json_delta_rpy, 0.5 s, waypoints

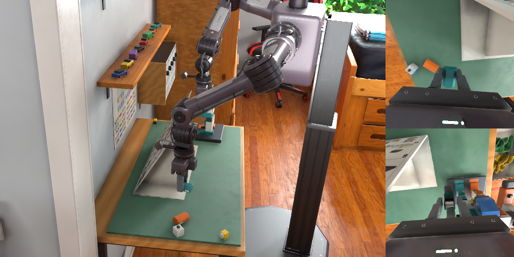R 409 6 170, 0 0 -100, 18 -98 0, 36. L 309 520 104, 0 0 -100, 2 -100 0, 31. Base. Camera -101 1712 954, 27 -85 -45, -94 -32 4

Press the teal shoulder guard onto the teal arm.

{"right": {"position": {"x": 0.6, "y": -1.7, "z": 27.9}, "rotation": {"roll": 0.1, "pitch": -0.1, "yaw": 0.1}}, "left": {"position": {"x": -47.9, "y": -102.6, "z": 59.7}, "rotation": {"roll": -0.2, "pitch": 0.1, "yaw": -18.1}, "grip": 0.23}, "base": {"forward": 0.0, "left": 0.1, "turn_left": 0.0}}
